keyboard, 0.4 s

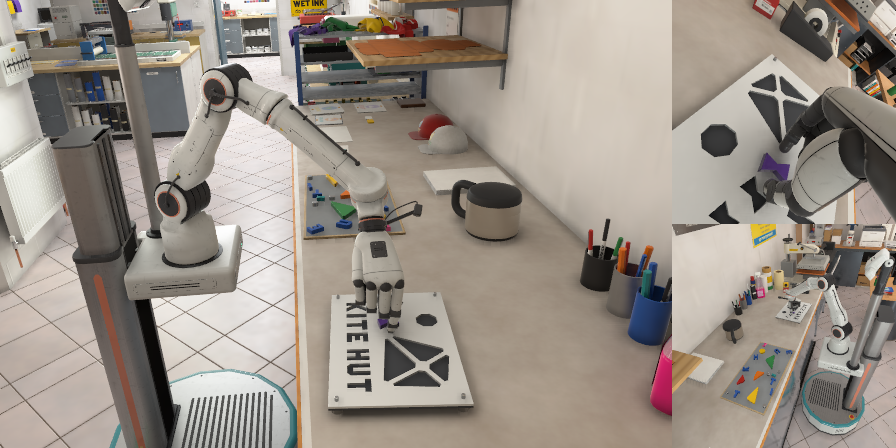R 91 715 1010, 0 100 0, 9 0 -100, 27, tips 21 33 177, 22 99 178, 9 62 102, -14 55 90, -31 57 79. Base. Camera 764, -2 43 90, 100 4 0

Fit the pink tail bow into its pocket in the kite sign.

> d3 r20 w43 z5 thumb 0 -3 0 index 0 4 0 middle 0 -2 2 ring 0 1 2 little 1 0 3
